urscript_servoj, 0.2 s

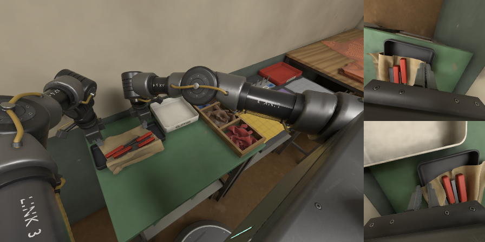R joints 90 -22 -147 26 -56 49 69, 658 -8 29, 0 0 -100, -100 10 0, 15. L joints 95 9 -121 54 -68 21 44, 659 191 46, 0 0 -100, 100 -8 0, 2. Torso joints 753. Base. Camera 161 175 615, 52 -43 -74, -60 -80 5
servoj([1.5689, -0.3821, -2.5614, 0.4557, -0.9785, 0.8486, 1.2100]) # right
rq_move(220) # right
servoj([1.6626, 0.1542, -2.1099, 0.9445, -1.1803, 0.3729, 0.7642]) # left
rq_move(251) # left
set_torso([0.753])
set_base([0.000, 0.000, 0.0000])

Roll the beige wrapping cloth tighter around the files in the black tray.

servoj([1.5701, -0.3829, -2.5638, 0.4552, -0.9775, 0.8519, 1.2112]) # right
rq_move(230) # right
rq_move(247) # left
